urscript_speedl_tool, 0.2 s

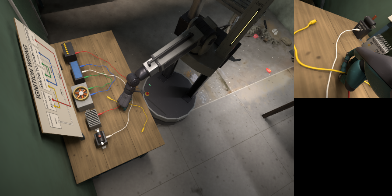R 21 1196 463, 7 100 4, -49 7 -87, 0, tips 17 41 103, 21 50 102, 7 33 70, -8 28 64, -17 31 56. Base. Camera 2019, 13 91 40, 99 -14 0

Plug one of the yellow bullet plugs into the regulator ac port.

speedl(in_tool([0.000, 0.000, 0.000, 0.00, 0.00, 0.00]), a=5)
rq_move(255)
set_thumb([-0.005, -0.061, 0.022])
set_index([-0.012, 0.076, 0.029])
set_middle([-0.006, 0.012, 0.042])
set_ring([-0.004, 0.011, 0.043])
set_little([-0.002, 0.005, 0.032])
set_base([0.000, 0.000, 0.00])
